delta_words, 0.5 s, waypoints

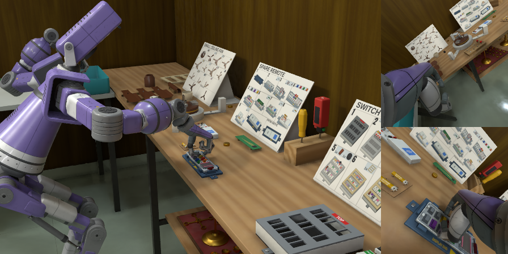R 23 676 1567, 3 99 -10, 92 1 38, 9, tips 17 29 106, 18 62 108, 7 45 63, -10 43 56. L -568 493 2209, 0 100 0, -96 0 -28, 8, tips 18 -30 106, 18 -64 108, 6 -43 74, -10 -41 66. Base. Camera 696, -1 34 94, 100 3 0

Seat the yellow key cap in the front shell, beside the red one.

R right 1 up 28 near 2 cw 2 close 2t500502500i500500500m500499506r500499505 L right 0 open 1t500500500i500500500m500500500r500500500 B500500500
